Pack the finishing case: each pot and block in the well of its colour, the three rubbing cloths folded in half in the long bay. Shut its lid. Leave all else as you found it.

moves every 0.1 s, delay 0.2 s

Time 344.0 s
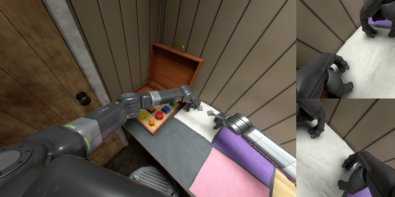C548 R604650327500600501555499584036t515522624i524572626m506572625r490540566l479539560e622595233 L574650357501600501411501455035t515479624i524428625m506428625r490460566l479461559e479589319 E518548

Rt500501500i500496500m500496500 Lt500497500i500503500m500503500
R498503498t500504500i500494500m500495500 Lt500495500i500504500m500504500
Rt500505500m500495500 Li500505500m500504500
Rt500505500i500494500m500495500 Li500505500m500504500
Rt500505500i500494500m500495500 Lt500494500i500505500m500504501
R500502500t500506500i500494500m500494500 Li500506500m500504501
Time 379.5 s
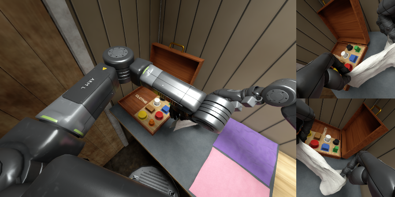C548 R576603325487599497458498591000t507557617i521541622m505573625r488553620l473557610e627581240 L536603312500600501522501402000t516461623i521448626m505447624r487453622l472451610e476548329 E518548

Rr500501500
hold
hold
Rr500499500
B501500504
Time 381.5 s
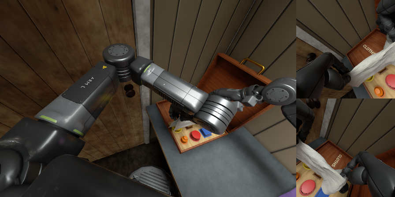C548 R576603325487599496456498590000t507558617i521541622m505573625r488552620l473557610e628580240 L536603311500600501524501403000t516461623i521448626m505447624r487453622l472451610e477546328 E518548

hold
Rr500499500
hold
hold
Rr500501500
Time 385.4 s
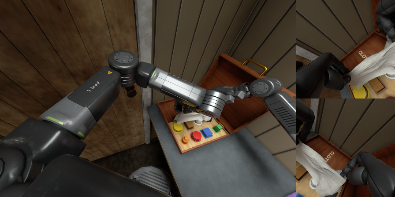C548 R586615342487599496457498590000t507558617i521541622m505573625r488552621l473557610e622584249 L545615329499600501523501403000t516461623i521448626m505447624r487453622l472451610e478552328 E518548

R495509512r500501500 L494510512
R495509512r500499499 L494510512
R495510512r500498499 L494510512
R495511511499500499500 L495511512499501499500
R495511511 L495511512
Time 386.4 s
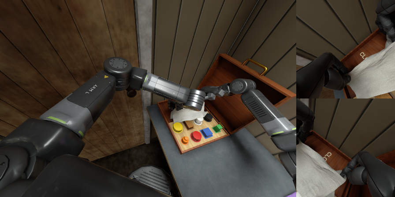C548 R581628356488599494457500590000t507558617i521541622m505573625r488552620l473557610e613588261 L541627342500600499522499402000t516461623i521448626m505447624r487453622l472451610e471558330 E518548

R496511511499500499500 L495511511
R495510511499500499500 L495511511499500499500
R495510511499500499500 L494512511
R495511511499500499500 L494511512499500499500
R495511511498500499500 L495511511498500499500
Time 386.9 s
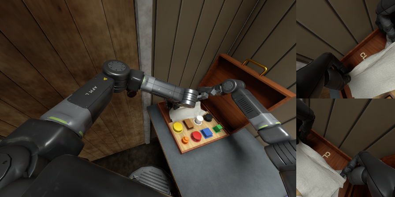C548 R579635362489599492457503590000t507558617i521541622m505573625r488552620l473557610e607589267 L539634348501600496522496403000t516461623i521448626m505447624r487453622l472451610e469561331 E518548

R495511511 L495511511
R495510511499500500500 L495511510499500500500
R496509509499500500500 L495509509499500500500
R497506506 L496506506
R498503504500500499500 L497504504
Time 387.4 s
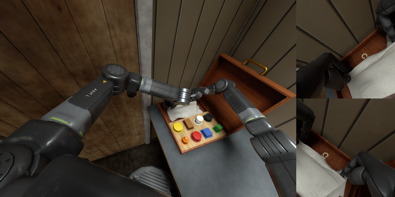C548 R577641368489599489457506590000t507558617i521541622m505573625r488552620l473557610e600589274 L537641354502600494522493403000t516461623i521448626m505447624r487453622l472451610e467565331 E518548

hold
hold
R500499499
hold
hold
hold
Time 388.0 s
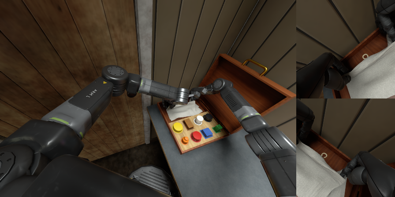C548 R577643370490599488458506590000t507558617i521541622m505573625r488552620l473557610e597589277 L536643356502600493522493403000t516461623i521448626m505447624r487453622l472451610e466566331 E518548

Rt510505498i499498499r500504501l499503500 Lt502479491i499515494m500501499r500495500l499496500
Rt505484504i501514503m500497500r499512502l499510500 Lt500496498i500498500m500493501r500490500l499491501
Rt507469507i501525504m499498501r500518501l500514500 Lt499511500i499488499m499487501r499482500l500483500
Rt506470507i502532504 Lt498514501i499485500m499487501r500487500l501482500
Rt512466506i500528502r500508500l501507499 Lt499515502i499484500m500492501r501492499l501489499
Rt505485501i499511499 Lt500506501i500494499r501495500
Rt501495500i499502500l500502500 Li500500499r500496500
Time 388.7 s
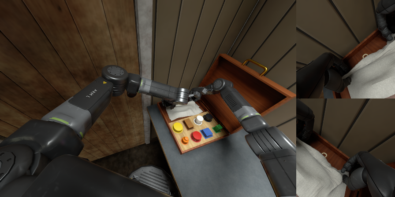C548 R577643369490599488458506590018t512534623i522562626m504571625r488569621l472570610e597589277 L536643356502600493522493403016t515468623i521438626m504435625r487438622l472434610e466566331 E518548

Rt499502500i500498501
Rt499503500 Li500501500m500501500
Ri500499500
hold
hold
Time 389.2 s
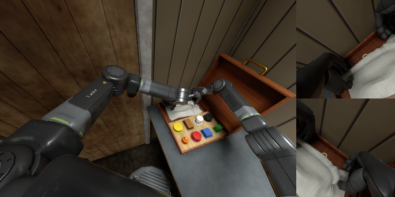C548 R577643369490599488457506590035t516522625i521572626m504571626r487571622l473574609e597589277 L536642356502600493522493403026t515474624i521433625m504433625r487432622l472430609e466566331 E518548

hold
R498496500 L499497501
R498494502 L498494503
R497490504 L497490505
R497486506 L497487505e497490502
R497483505 L497484504
R498482502 L498482502
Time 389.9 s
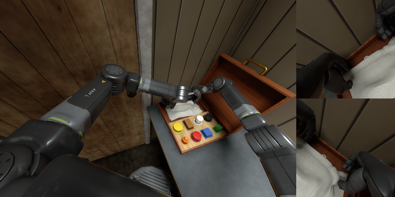C548 R576640371490599488457506590035t515522624i521572626m504571626r487571622l473574609e596588278 L536640358502600493522493403026t515474624i521433625m504433625r487432622l472430609e465565331 E518548

R499482499 L499482500
R500482498 L499482499
R499482498 L500482499
R499482499 L500483499
R500483499 L499484499
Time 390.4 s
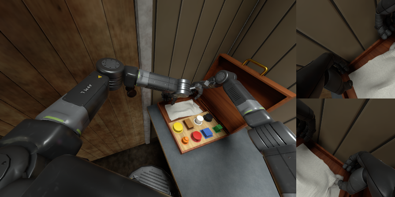C548 R576631372490599488458506590035t515522624i521572626m504571626r487571622l473574609e597584279 L536631359502600493522493403026t515474624i521433625m504433625r487432622l472430609e464560332 E518548

R500485498 L499485499
R499489499 L499488498
R499492499 L499493498
L499496499
hold
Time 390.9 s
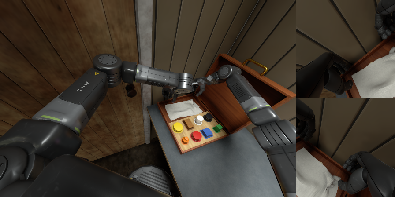C548 R576624372490599488458506590035t515522624i521572626m504571626r487571622l473574609e599581279 L536624358502600493522493403026t515474624i521433625m504433625r487432622l472430609e463556332 E518548

hold
hold
R499499499501500500500t500495500i500505500m500505500r500506500l500505500 L500497497500501500500e501495500
R499499498503500499500t500489500i500511500m500511500r500512500l500511500e505501496 L500494494501502500500
R500500497506500498500t500484500i500515500m500515500r500516500l500515499e509504491 L500489489502504500500
R501501497508500498500t500487500i500513500m500513500r500513500l500511499 L500485486502506500500
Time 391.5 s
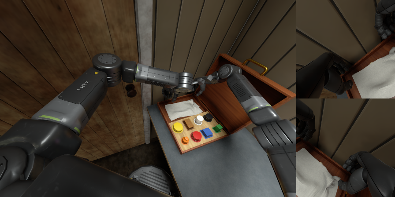C548 R576624372490599489457506590037t515521624i521573626m504573626r487573622l473575610e599581279 L536623358502600493522493403026t515474624i521433625m504433625r487432622l472430609e463555332 E518548

R501502496509500498500r500507500 L500484484502507500500
R501502497509501498500l500502500 L500484483503507501500
R501503497509501498500 L501485483503507501500
R502504497509501498500 L503487482502508500500
R503505497510501498500 L504489481501508500500
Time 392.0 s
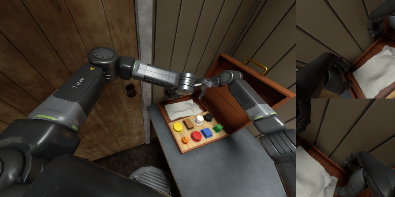C548 R577625371494600503458495591070t515505625i521589626m504589626r487590622l472591609e604585273 L536616351501600497511497401026t515474624i521433625m504433625r487432622l472430609e461550333 E518548

R503507498510500499500 L505490481501508500500
R503508498509501499500 L506492481500509500500
R504509498509501498500 L506493481500509500500
R504510498509501498500 L507494481500509500500
R504511498509501499500 L507494481500509500500e504494499
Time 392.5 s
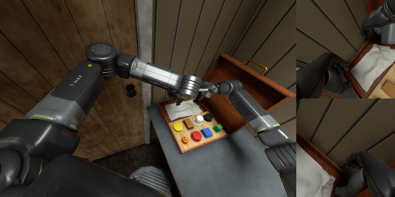C548 R579629371497598520459480589070t515504625i521589626m504589626r487590622l472590609e608591265 L539611342500600500496500400026t515474624i521433625m504433625r487432622l472430609e461547333 E518548

R504511498509502499500e502511486 L507494481500509500500e505494498
R505511497509502498500e501509487 L507495481500509500500e505496498
R504509498509501498500e500508488 L507495482500508500500
R503512498508501499500 L505497484500507500500
R502507499506501499500 L504496489500505500500
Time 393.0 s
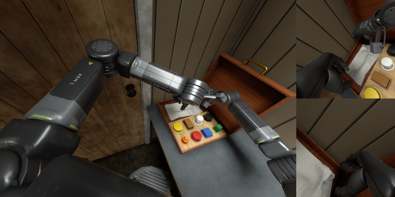C548 R582634371500593536461467586070t515504625i521590626m504589626r487590622l472590609e609597258 L543608332500600500479500402026t515474624i521433625m504433625r487432622l472430609e464544332 E518548

R501503499504501499500 L502497493499503500500
L500498496499502500500
hold
hold
R499499499
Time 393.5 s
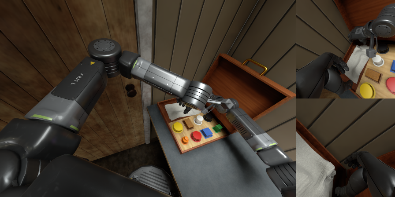C548 R584638371502589545461459583070t515504625i521590626m504589626r487590622l472590609e609601254 L545607327500600499471499404026t515474624i521433625m504433625r487432622l472430609e465544332 E518548

R500503498
R501506497
R501507497
R500507498
R499506499
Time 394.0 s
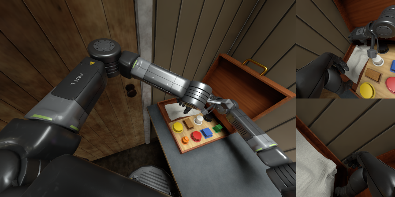C548 R584640370502589545461459583070t515504625i521590626m504589626r487590622l472590609e609601254 L545607327500600499471499404026t515474624i521433625m504433625r487432622l472430609e465544332 E518548

R498503499
R498501499
R499501499
R499501500
hold
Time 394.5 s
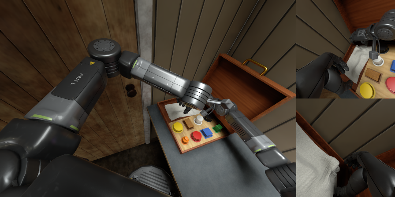C548 R584643370502589545461459583070t515505625i521590626m504589626r487590622l472590609e609602253 L545607327500600499471499404026t515474624i521433625m504433625r487432622l472430609e465544332 E518548

Rt500499500
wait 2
R499501499
R499501498
R500501496
R501500495
R501500495t501497500
R501500494
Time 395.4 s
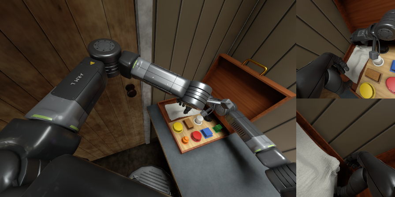C548 R584643370502589545461460583069t514506625i521590626m504589626r487590622l472590609e609602253 L546607327500600499471499404026t515474624i521433625m504433625r487432622l472430609e465544332 E518548

R501500494t501496500
R502501494
R502501494t501496500
R502501493t501495499
R502501493
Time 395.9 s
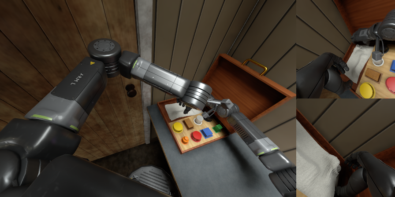C548 R586643368502589545461459583069t515506625i521590626m504589626r487590622l472590609e610602251 L546607327500600499471499404026t515474624i521433625m504433625r487432622l472430609e465544332 E518548

R502501493t501494499
R502501493
R502501494
R502501494
R502501494t501494500
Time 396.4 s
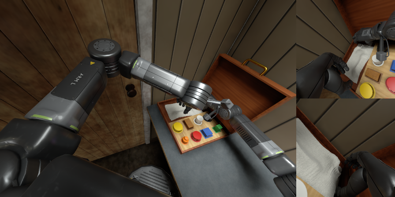C548 R587643365502589545461459583070t515505624i521590626m504589626r487590622l472590609e612602248 L546607327500600499471499404026t515474624i521433625m504433625r487432622l472430609e465544332 E518548

R501501495
R501501496
hold
hold
hold
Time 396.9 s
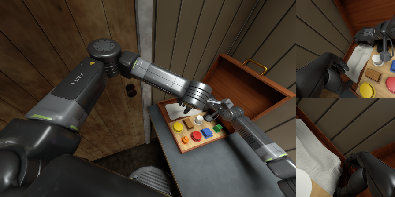C548 R588643363502589545461459583071t515504624i521590626m504589626r487590622l472590609e613602246 L546607327500600499471499404026t515474624i521433625m504433625r487432622l472430609e465544332 E518548

hold
R500498498t502496500
R500495498
R499489500
R498483501t499501500
R495481502t499503500
R492483504t499504500
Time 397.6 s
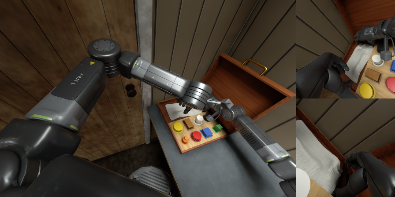C548 R588641362502589545461460583075t517500624i521590626m504589626r487590622l472590609e614601245 L545607327500600499471499404026t515474624i521433625m504433625r487432622l472430609e465544332 E518548

R487489507t499503500
R485494509
R484498510
R484498510500500500500
R483500510
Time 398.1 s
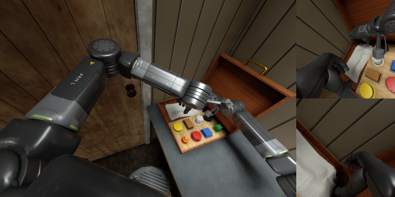C548 R584635365502589545461459583071t515504624i521590626m504589626r487590622l472590609e612601249 L545607327500600499471499404026t515474624i521433625m504433625r487432622l472430609e465544332 E518548

R485501510
R487503510
R491504510
R495503508
R497502505
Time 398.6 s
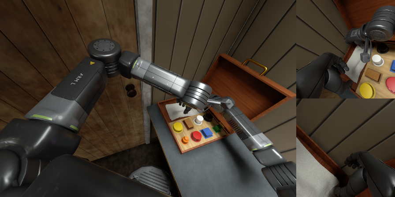C548 R577636371502590544461460583071t515504624i521590626m504589626r487590622l472590609e606603255 L545607327500600499471499404026t515474624i521433625m504433625r487432622l472430609e465544332 E518548

hold
hold
hold
R499499500
R498499501
R497499503
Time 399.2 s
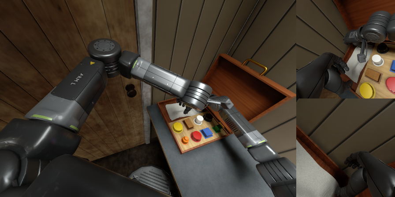C548 R575637374502589545461460583071t515504624i521590626m504589626r487590622l472590609e605603257 L546607327500600499471499404026t515474624i521433625m504433625r487432622l472430609e465544332 E518548

R497500504
R498500504
R498500504
R498500505
R498500505
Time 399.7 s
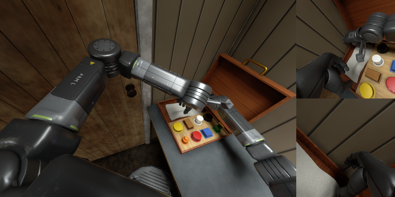C548 R575638375502590545461460583071t515504624i521590626m504589626r487590622l472590609e603603259 L546607327500600499471499404026t515474624i521433625m504433625r487432622l472430609e465544332 E518548

R498501505
R497501504
R498502504
R498502504
R498502504
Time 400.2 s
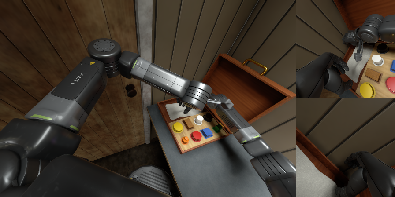C548 R574639378502590544461460583071t515504624i521590626m504589626r487590622l472590609e602603262 L546607327500600499471499404026t515474624i521433625m504433625r487432622l472430609e465544332 E518548

R499499499
R499498499
hold
hold
Rm501503500
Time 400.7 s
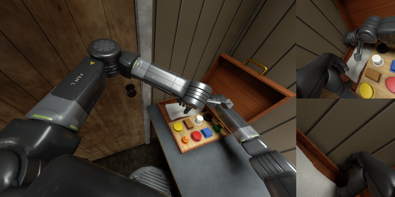C548 R574639379502589545461459583070t515504624i521590626m504588626r487590622l472590609e601602262 L546607327500600499471499404026t515474624i521433625m504433625r487432622l472430609e465544332 E518548

hold
R498498499m501504499 Lt500501500i500499500m500498500r500499500l500499500
R498495498 L498499499t500507500i500493500m500493500r500493500l500493500
R499489496499500500500 L497499497t500512500i500488500m500488500r500489500l500488500
R500481493497500500500m500503500 L496500496500499500500t500516500i500484500m500485500r500488500l500484500
R501474489495500500500m499501501 L495500494500498500500t500516500i500485500m500484500r500486500l501488500
R503472484495500500500m499499501 L494501493500498499500r500488500
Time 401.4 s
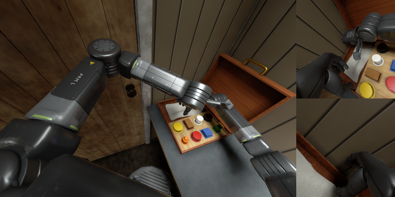C548 R574637378502590544462460583071t515504624i521590626m505591625r487590622l472590609e602602262 L545607326500600499471499404044t515482625i521423625m504424625r487424622l472421610e465544331 E518548

R502474478494501500500m500498500 L494501492500498499500m500495500l501497499
R502479473493502501500m500498500 L494501492500498500500l500497499
R502484471494503501500 L494500493501498500500
R502489469494503501500 L494500493501498500500
R501491468494503501500 L494501493500498500500
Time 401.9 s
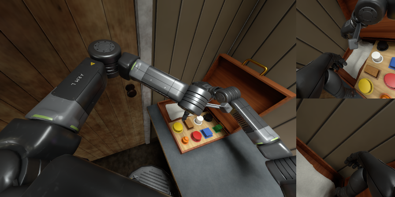C548 R576624367502594534464469588071t515504624i521590626m504590625r487590622l472590609e609598258 L543608323500600499475499403070t515496624i521411625m504411625r487410622l473410609e465545332 E518548

R501490467494503501500 L494501493500498500500
R501491467493503501500 L494500493500498499500
R501491468493503502500 L494500492500498499500
R501490468494503502500 L493501493500498500500
R501491468494503501500 L493501493500498500500
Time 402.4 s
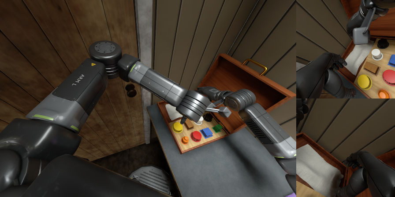C548 R577620350502597523470478593070t515504624i521590626m504589625r487590622l472590609e616596248 L540609320501600500479500402070t515496624i521411625m504411625r487410622l473408608e465545332 E518548

R501491468493503501500 L494501493500498500500
R501490468493503501500 L494500493500498499500
R502491468494503501500 L494500492500498500500
R501491467494503502500 L494501493500498500500e503498499
R501491468494503502500 L494501493500498500500
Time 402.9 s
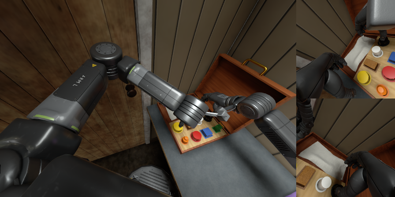C548 R578615332500599512476488596070t515504624i521590626m504589625r487590622l472590609e622593239 L537610316502600500482500402070t515496624i521411625m504411625r487410622l473408608e466546332 E518548

R501491470494503501500 L494500493501498499500
R501492472494503501500 L494501493
R500493478495502501500 L495501495500499500500
R500495485 L496500497
R500497493498500500500
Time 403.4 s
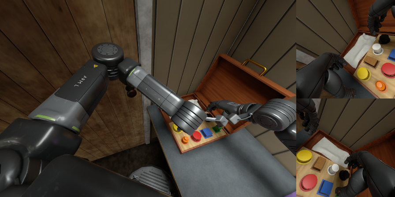C548 R579612316498600502482497598070t515504624i521590626m504589625r487590622l472590609e627587230 L535611313502600501485501401070t515496624i521411625m504411625r487410622l473408608e467547332 E518548

L499499499
R499499500
hold
hold
B500500497
B500500491
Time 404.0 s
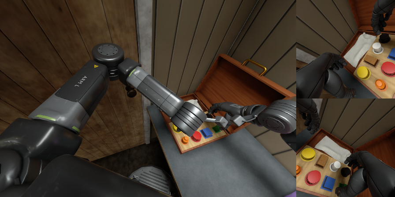C548 R580611313498600500482500598070t515504624i521590626m504589625r487590622l472590609e628586228 L534611312502600500486501401070t515496624i521411625m504411625r487410622l473408608e467547332 E518548

B500500483
B500500475
B500500467
B500500460
B500500453
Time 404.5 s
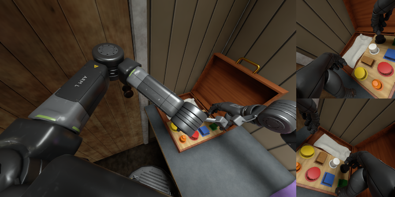C548 R580611313498600500482500598070t515504624i521590626m504589625r487590622l472590609e628586228 L534611312502600500486501401070t515496624i521411625m504411625r487410622l473408608e467547332 E518548

B500500447
B500500441
B500500435
B500500430
B500500426
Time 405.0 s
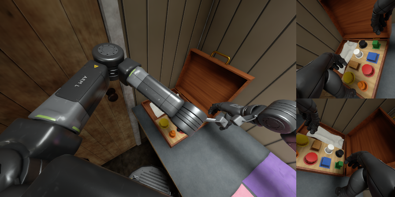C548 R580611313498600500482500598070t515504624i521590626m504589625r487590622l472590609e628586228 L534611312502600500486501401070t515496624i521411625m504411625r487410622l473408608e467547332 E518548

B500500423
B500500419
B500500419
B500500417
B500500417
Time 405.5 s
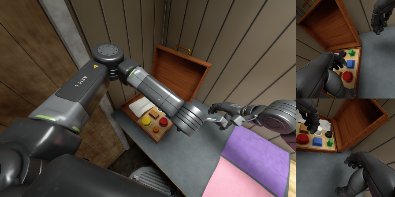C548 R580611313497600500482500598070t515504624i521590626m504589625r487590622l472590609e628586228 L534611312502600500486501401070t515496624i521411625m504411625r487410622l473408608e467547332 E518548

B500500417
B500500419
B500500422
B500500424
B500500427
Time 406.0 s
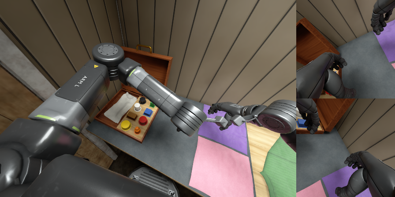C548 R580611313497600500482500598070t515504624i521590626m504589625r487590622l472590609e628586228 L534611312502600500486501401070t515496624i521411625m504411625r487410622l473408608e467547332 E518548

B500500433
B500500438
B500500443
B500500448
B500500456
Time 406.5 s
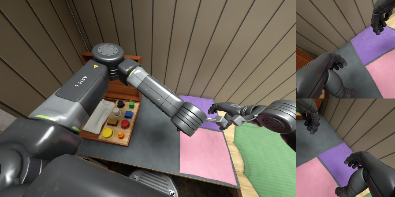C548 R580611313497600500482500598070t515504624i521590626m504589625r487590622l472590609e628586228 L534611312502600500486501401070t515496624i521411625m504411625r487410622l473408608e467547332 E518548

B500500463
B500500471
B500500478
B500500486
hold
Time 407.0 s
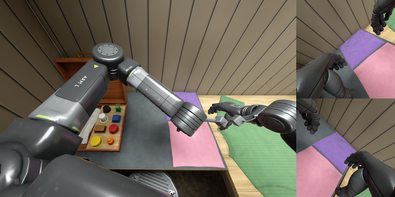C548 R580611313497600500482500598070t515504624i521590626m504589625r487590622l472590609e628586227 L534611312502600500486501401070t515496624i521411625m504411625r487410622l473408608e468547332 E518548

hold
hold
R499501505t500495500i500505500m500505500r500505500l500506498 L499501505t500505500i500494500m500495500r500495500l500496498 B500500500
R499504511t500491500i500509500m500509500r500509500l500508497 L499504511t500509500i500491500m500491500r500491500l500493497
R498508519l500507497 L499508519i500492500
